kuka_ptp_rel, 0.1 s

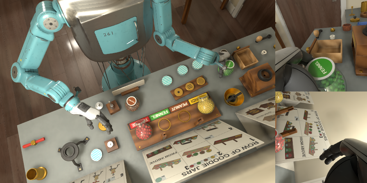R joints 20 50 -15 129 42 -46 -12, 510 -220 1042, 64 3 -77, 51 73 45, 87, tips 15 -4 124, 21 97 126, 4 98 125. L joints 16 -1 18 108 -47 -95 100, 420 478 884, 42 26 -87, 53 -85 0, 94, tips 15 8 124, 21 -102 125, 4 -101 126. Torso joints 337. Base. Camera 714 -87 1853, -34 8 -94, 37 93 -6

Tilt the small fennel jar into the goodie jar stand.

R: GRIP(86.5)
L: GRIP(91.9)
L: SET_thumb({thumb_x 0.7, thumb_y -1.7, thumb_z 0.1})
L: SET_index({index_x 0.0, index_y 2.5, index_z 0.0})
L: SET_middle({middle_x 0.0, middle_y 2.1, middle_z 0.0})
